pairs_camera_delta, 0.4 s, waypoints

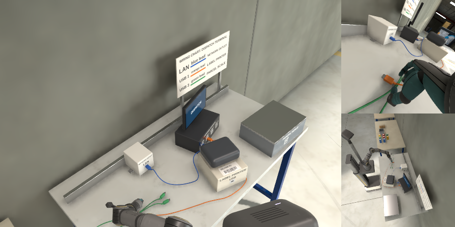R -165 435 1343, -21 59 78, 67 -50 55, 20, tips 13 17 90, 14 62 91, 5 36 62. Base. Camera 1219, -4 -77 -64

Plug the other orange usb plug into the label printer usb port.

position x=+0 y=+3 z=+2 rotation rx=+0.4 ry=+0.1 rz=+0.6 grip=+1 thumb thumb_x=+0 thumb_y=+0 thumb_z=+0 index index_x=-1 index_y=+0 index_z=+0 middle middle_x=+0 middle_y=+0 middle_z=+1 | base forward=+0 left=+0 turn_left=+0.0
